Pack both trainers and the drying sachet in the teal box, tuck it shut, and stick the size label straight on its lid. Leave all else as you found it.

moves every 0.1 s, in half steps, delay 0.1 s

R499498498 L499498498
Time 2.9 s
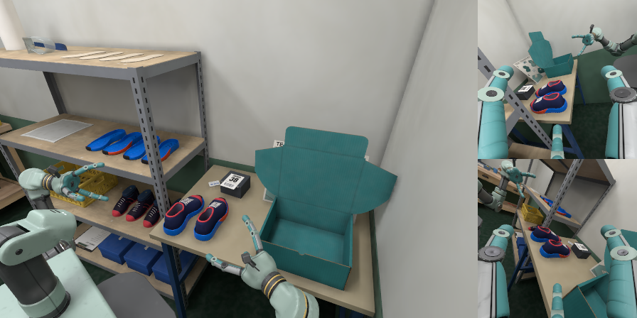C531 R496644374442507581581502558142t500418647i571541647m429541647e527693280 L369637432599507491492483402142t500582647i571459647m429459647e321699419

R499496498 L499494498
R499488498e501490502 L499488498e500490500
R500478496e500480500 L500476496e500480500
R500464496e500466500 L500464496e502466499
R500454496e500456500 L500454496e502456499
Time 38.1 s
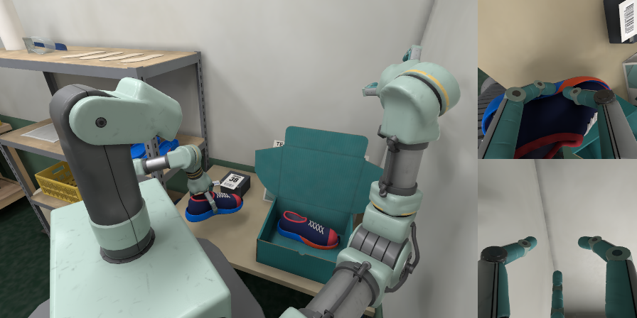C531 R589534394541511591431439539075t500455647i539523646m461523646e562596327 L469665446522597512545479587051t500518643i518499642m446468647e386621424

L607452468501546492500e596510547
L612456464502546493500e615538538
L621456459502548493500e634548533
L630456454505550496500e651542531
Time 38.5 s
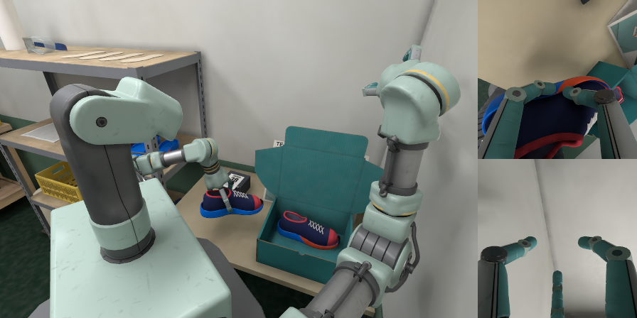C531 R588534394541511591431439539075t500455647i539523646m461523646e562596327 L487658440527596506565477572051t500518643i518499642m446468647e401619433

L635456452505550496500e661532525
L638460449504548499500i482499492e668522517
L639466446504546499500
L639476444504542502500
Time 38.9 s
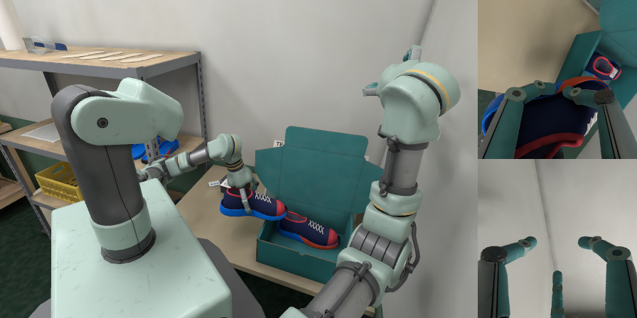C531 R589534394541511591431439539075t500455647i539523646m461523646e562596327 L510652433528596500583476551051t500518643i518499642m446468647e426625438

L636484441504540502500
L635496439503538503500m530520497e661514466
L632506439501534502500
L626520438501530502500
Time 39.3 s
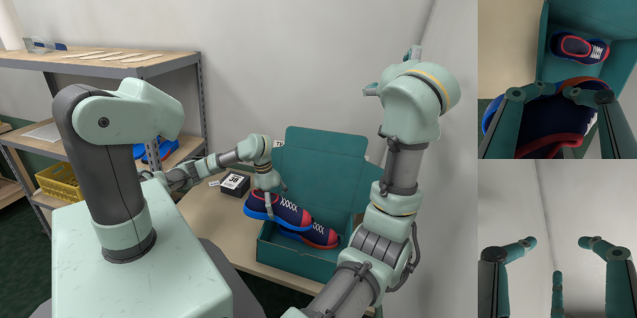C531 R589534394541511591431439539075t500455647i539523646m461523646e562596327 L532651424526596495593477530051t500518643i518499642m446468647e453626436

L613528445501524502500
L589530453500518500500
L561526466498512501500
L531514481
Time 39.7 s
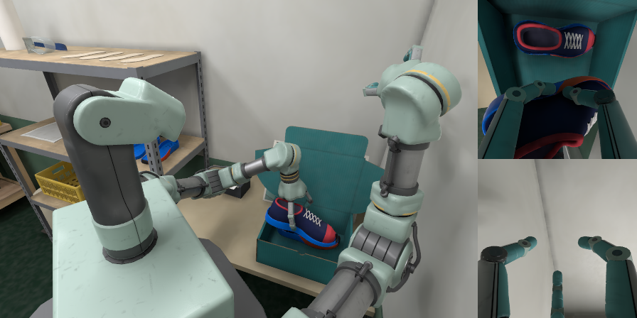C531 R589534394541511591431439539075t500455647i539523646m461523646e562596327 L551656415523597492596478517051t500518643i518499642m446468647e473630427

L511504491
hold
hold
hold
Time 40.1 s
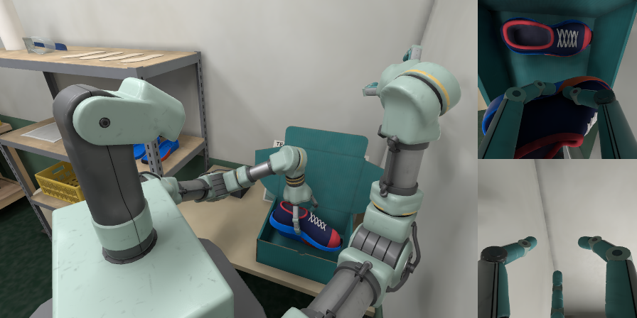C531 R588534394541511591431439539075t500455647i539523646m461523646e562596327 L553657414523597491597479515051t500518643i518499642m446468647e477631424

L502516496e509522479
L503538495
L503564495
L502576496
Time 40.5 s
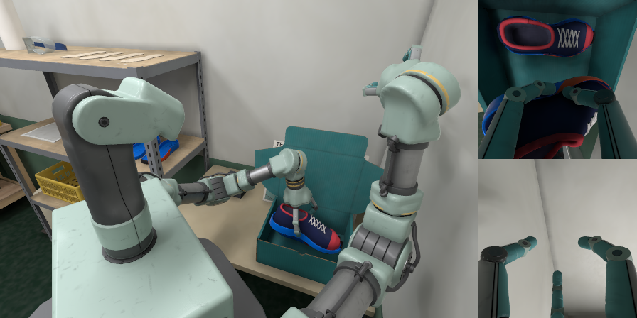C531 R589534394541511591431439539075t500455647i539523646m461523646e562596327 L554661414523597491596479515051t500518643i518499642m446468647e477634422

L500584497
L497586497
L497586497e495552454
L497582497
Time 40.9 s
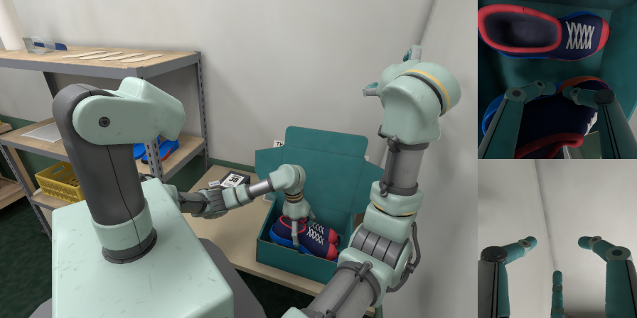C531 R589534394541511591431439539075t500455647i539523646m461523646e562596327 L554676414523597491597479515051t500518643i518499642m446468647e475643416

L497570497
L499558496i481498492
L497544497
L497534497
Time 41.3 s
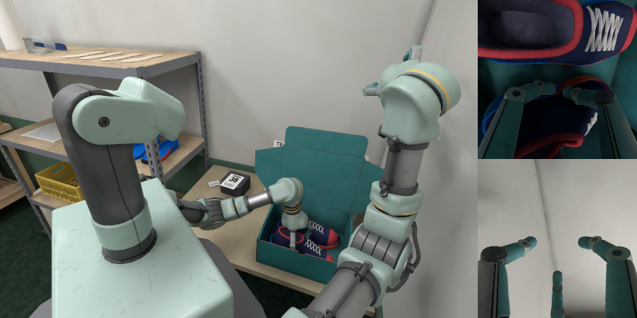C531 R589534394541511591431439539075t500455647i539523646m461523646e562596327 L554688413523597491596479515051t500518643i518499642m445468647e473650410

L497520497i482499492
L499508496501500502500i482502491m532519497
Lt500493497
L500500497
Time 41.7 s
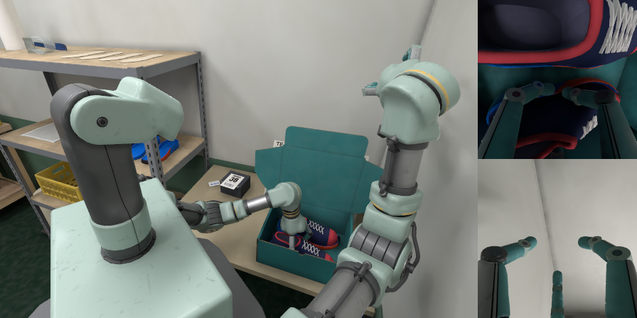C531 R588534394541511591431439538075t500455647i539523646m461523646e562596327 L554692414524597491596478515050t500517642i518497643m445468647e472652409

hold
hold
Lt500513502i505497499m494497500
Lt500518505i509495502
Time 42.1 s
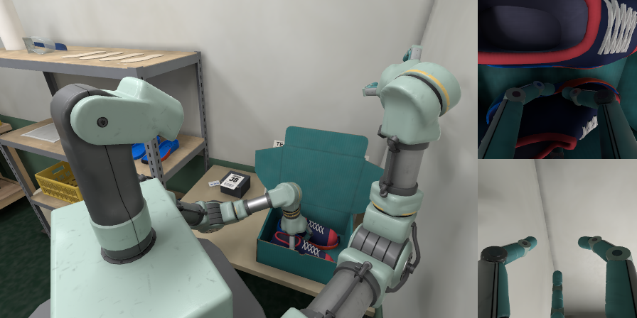C531 R589534394541511591431439539075t500455647i539523646m461523646e562596327 L554692414523597491596478515050t500517642i518497643m445467647e472652409

Lt500518505i510494503m493497500
Lt500519503i512491504m495497499
Lt500518501i511490503m500500499
Lt500519501i511489503
